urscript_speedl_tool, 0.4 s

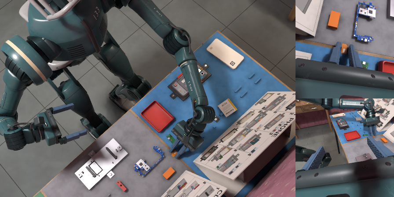R -308 1199 409, 85 32 41, 48 -18 -86, 110. L 31 1386 334, -49 74 -46, -69 0 73, 21. Base. Camera 1400, -5 93 37, 100 5 0

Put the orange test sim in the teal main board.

speedl(in_tool([0.000, 0.000, 0.000, 0.00, 0.00, 0.00]), a=5) # right
rq_move(0) # right
speedl(in_tool([-0.001, 0.000, -0.001, 0.00, 0.00, -0.01]), a=5) # left
rq_move(226) # left
set_base([0.000, 0.000, 0.000])
